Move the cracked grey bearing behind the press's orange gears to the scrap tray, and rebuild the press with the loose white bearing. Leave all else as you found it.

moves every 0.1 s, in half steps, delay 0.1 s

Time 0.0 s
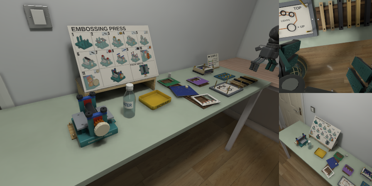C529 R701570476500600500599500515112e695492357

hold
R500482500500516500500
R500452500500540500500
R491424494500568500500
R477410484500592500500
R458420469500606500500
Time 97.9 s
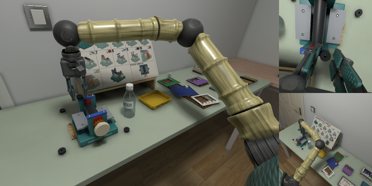C529 R437572382500600499402500479032e552509416

R502498498502608500500
R500498498502608500500e505464469
R500498498500612500500
R500500500500614500500
R500500500500612500500e504458457
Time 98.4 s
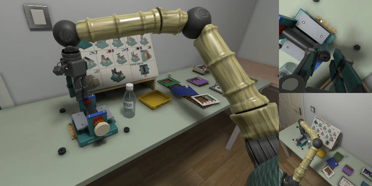C529 R437572382500600500433500574032e554498407

R500498498500612500500
R502498500500612500500e501460451
R500498500500614500500
R500498500500616500500
R500498500500618500500e496458434
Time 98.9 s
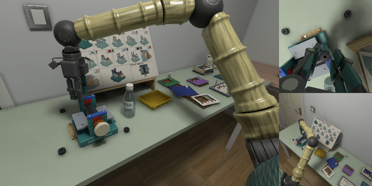C529 R437572382500600499533501594032e554487392

R502500500502618500500
R502500500500616500500e491464424
R500498498500618500500
R500498500500618500500e485472417
R500500500500618500500
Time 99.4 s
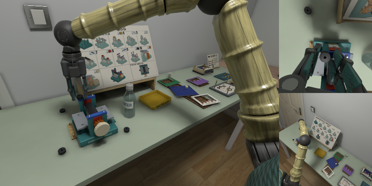C529 R438572382500600500599500512032e552477371

R500500500500618500500e478480412
R500498498500618498500
R500500498500618498500e474490409
R500500500502618500500
R502500500502618500500e472500410
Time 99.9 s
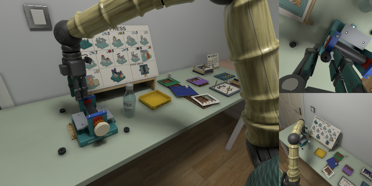C529 R437572382500600499553499415032e545474346

R502500498500616500480
R500500500500584500500
R500502500
R501502504502474500500
R501502504502422500500e521492561
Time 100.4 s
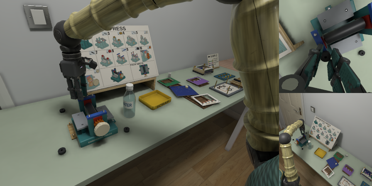C529 R438572382500600500488500401021e541475334

R501502504500392500500
R501500504500382500500
R500500502500380500500e532504600
R500500502500378500500
R500500502498378500500
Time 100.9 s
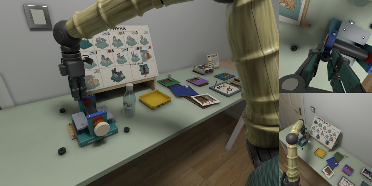C529 R438572382500600501578500437021e549474358

R500500502498380500500e522522600
R500500502498380500500
R500500502498380500500e515532597
R500500502498380500500
R500500502498380500500e509542586
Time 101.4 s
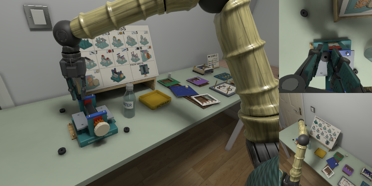C529 R437572382500600500590500543021e553481382

R500500502500382500500
R500500502500380500500e503546577
R500500502500380500500
R500500502498384500500
R500500502498386500500e498548559
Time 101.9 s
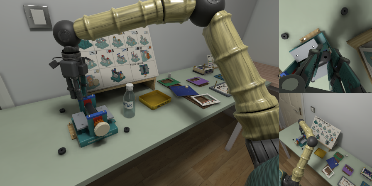C529 R437572382500600500501500600021e554492400

R500500500500386500500
R500500500500388500500e495548550
R500500500500386500500
R500500500498388500500
R498500500498390500500e492542536
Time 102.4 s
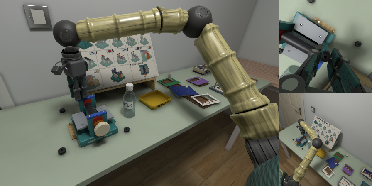C529 R437572382500600500413500549021e553504412

R498500500500390500500
R498500500500392500500e491540530
R498500500500392500500
R498500500500394500500
R498500500500394500500e492536522
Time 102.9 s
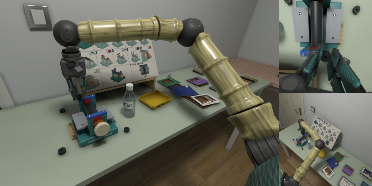C529 R437572382500600500413500450021e551514420

R498500500500392500500
R498500500500392500500e491534518
R498500498500392500500
R498500498500396500500e491532516
R498500498500410500500
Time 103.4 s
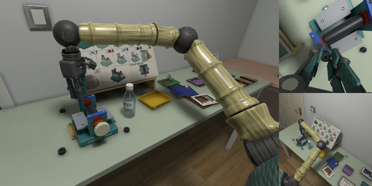C529 R437572382500600500496500400021e549523425

R498500498498448500500
hold
R498500498500498500500
hold
R498500498500502500510
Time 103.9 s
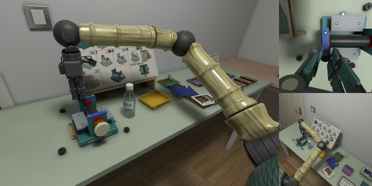C529 R437572382500600500529500404021e549525425

R498498498500504500500
R498498498500518500500
R500498498500558500500
R500498500500592500500e506478489
R500498498500606500500
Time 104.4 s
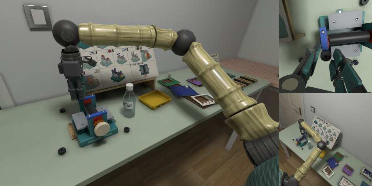C529 R437572382500600500499500400031e549522424

R500500500500608500500e507472484
R502498498500608500500
R502498498500608500500e509468482
R502500500500608500500
R500500500500606500500e506468479
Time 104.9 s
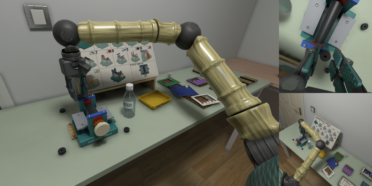C529 R437572382500600500415500448031e552513419

R500498500500608500500
R500498500500608500500e506466475
R500498500502606500500
R500500500502610500500
R500498498500612500500e506460464
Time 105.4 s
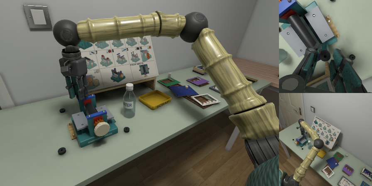C529 R437572382500600500411500545031e553502411

R502498498500612500500
R502500500500614500500e505460459
R500498498500614500500
R500498498500612500500e501458449
R500500500500614500500
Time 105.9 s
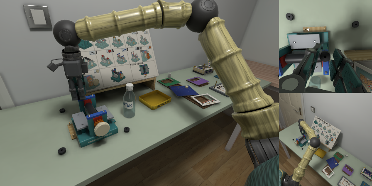C529 R437572382500600500497500600031e554491399

R500500502500616500500e499458439
R502498500500618500500
R502498498500618500500e493462428
R500498498500618500500
R500500500502618498500e486468421
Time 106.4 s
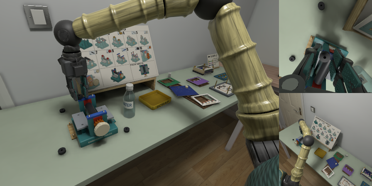C529 R438572382500600499588500548031e553481380

R500498500502618498500
R500500500500618500500
R500500500500618502500e482480412
R502498500500618500500
R500500500500616500500e474490409
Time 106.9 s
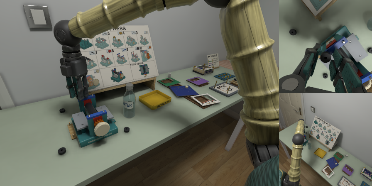C529 R438572382500600499581500441031e548474356

R500500498502618500500
R502500498502618498500e469502408
R500498500500612498481
R500500502500568500500
R500502500502516500500
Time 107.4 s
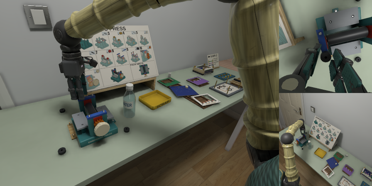C529 R438571382500600499489499401026e541475334

R501502504502458500500
R501502504500412500500e527492572
R501502504500388500500
R501502504500380500500
R500502502500378500500e530506602
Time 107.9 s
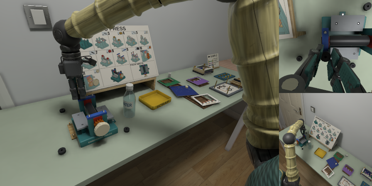C529 R438571382500600500549500413021e546474350

R500502502498380500500
R500502502498378500500
R500502502498378500500e522524600
R500502502498378500500
R500502502498378500500e515536595
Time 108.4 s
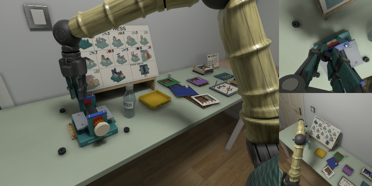C529 R437571382500600500600500505021e552478375

R500502502500378500500
R500502502500378500500e509544586
R500502502500380500500
R500502502498378500500
R500502502500380500500e502548569
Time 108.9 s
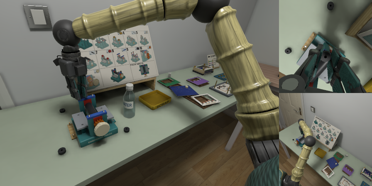C529 R437571382500600500539500592021e554489395

R500502502500382500500
R498502502498384500500
R498502500498384500500e497548553
R498502502500386500500
R498502502498388500500e496546545
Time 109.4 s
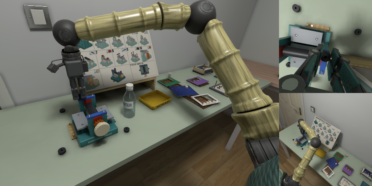C529 R437571382500600500437500577021e553500409

R498502500498390500500
R498502500498390500500e494546538
R498502500500390500500
R498502500500388500500
R498502500500388500500e493542530
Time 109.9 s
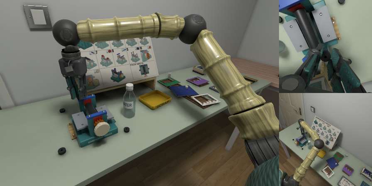C529 R437571382500600500401501487021e552511417

R498502500498390500500
R498502500498390500500
R498502500500388502500e492536522
R498502500498390502500
R498502500498392500500e491536520
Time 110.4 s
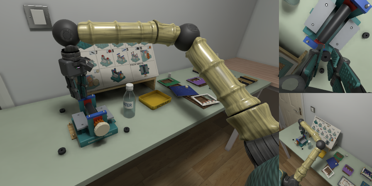C529 R437571382501600500460501408021e550520423

R498502498498392502500
R498502498498414502500
R498502498498454500500
hold
hold
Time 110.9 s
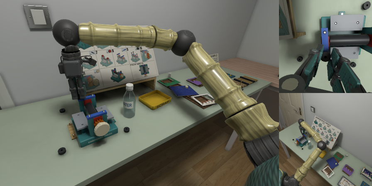C529 R437571382501600500528500404021e548524425

R498500500500500502511
R498498500500510502500
R498498500498546500500e502496500
R500498500498582500500
R500500500500600500500e508476488
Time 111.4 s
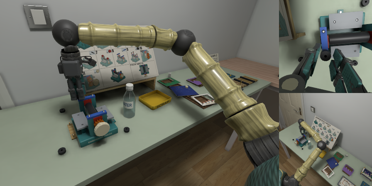C529 R437571382500600500504500400032e549522424

R502496500500606500500
R502496500500608500500e509470484
R500498500500608500500
R500500498500608500500e507470481
R500498500502608500500
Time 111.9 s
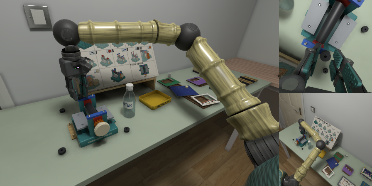C529 R437572382500600499418500443032e551514420

R502498500502608500500e506466477
R500498498500606500500
R500500500500608500500
R500498500500608500500e507464470
R502498498500608500500
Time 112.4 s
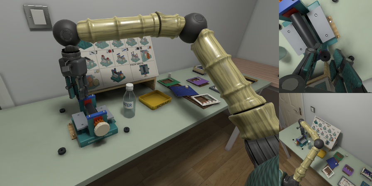C529 R437571382500600500408500540032e553504412

R500500500500610500500e506462464
R500498500502592500480
R500500498502546500500
R500502500500494500500
R498502502500440500500e497526529
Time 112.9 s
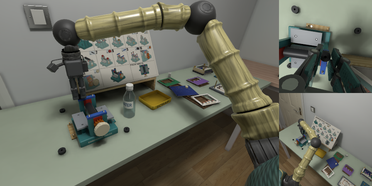C529 R437571382500600500457500590021e554498406

R498502500500406500500
R498502500500392500500
R498502500500390500500e494544538
R498502500498390500500
R498502500498390500500
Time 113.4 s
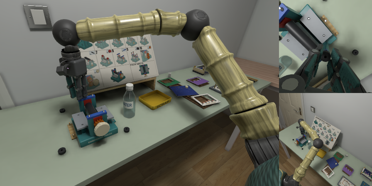C529 R437571382501600500403500524021e552508415

R498502500498390500500e493542530
R498502500500388500500
R498502500498388500500
R498502500498390500500e492538524
R498500500500390500500
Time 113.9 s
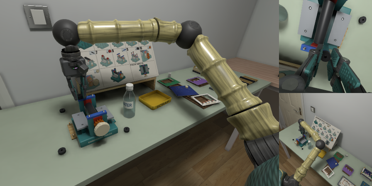C529 R437571382501600500429500429021e550517421

R498498500498392500500e491534520
R498494498498394500500
R498490498500394500500e492528514
R498490498500418502500e494522509
R500496500500462500500
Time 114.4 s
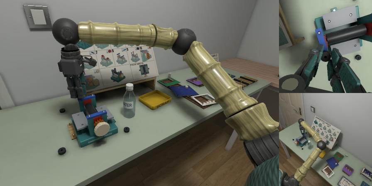C529 R437570382500600500520500402021e548524425

R502498500
hold
R500498498500500500500
R498488498500514500500
R498468498500542500500
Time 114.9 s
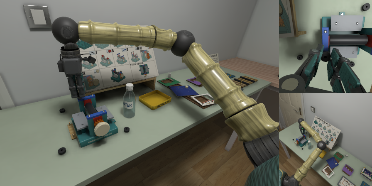C529 R437569382500600500527500404021e548524425

R488458488500568502500e493468475
R470468471502586502500e477466459
R454488457502596500500e460464446
R445496453500598500500e453466441
R445500453500598500500e455470439
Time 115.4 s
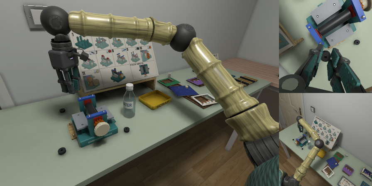C529 R429562375500600500456500410021e541515413

R448506456500598502500e457474441
R454516459500598502500e464478447
R463524466500598502500e471480452
R471534475500598502500e479484461
R479544483500598500500e484486468
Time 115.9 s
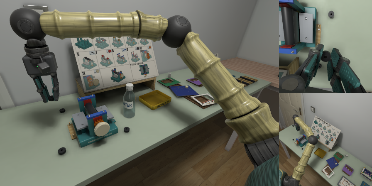C529 R417567365500600500402500482021e531509399

R488558490498598500500e490488475
R495570495500596500500e495490483
R500576498500596500500e495492483
R500574498500596502500e495490481
R502574500500574502500e491496485
